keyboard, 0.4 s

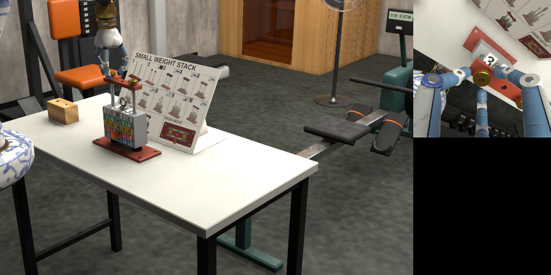R -319 510 1784, 0 100 -1, 82 -1 -57, 42, tips 0 -29 147, 25 14 146, -25 14 147. Base. Camera 773, 0 39 92, 100 0 0

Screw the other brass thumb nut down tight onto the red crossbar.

> d2 w1 q48
